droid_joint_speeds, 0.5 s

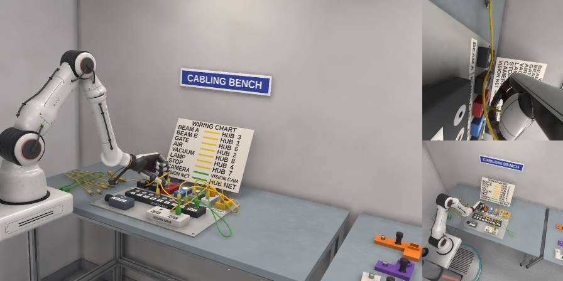R joints 5 35 127 43 -62 -60, 660 -189 59, 32 -81 -49, 94 34 5, 0, tips 23 50 155, 26 79 157, 9 64 89, -15 62 79, -31 60 72. Torso joints 573. Base. Camera -794 -1199 671, 85 47 -22, 50 -87 6

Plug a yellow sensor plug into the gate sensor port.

[0.00, 0.05, -0.02, 0.00, -0.03, 0.03, 1.00, 0.001, 0.014, -0.010, 0.004, -0.012, -0.011, 0.000, 0.000, 0.000, 0.000, 0.000, 0.000, 0.000, 0.000, 0.000, 0.000, 0.000, 0.000, 0.000]
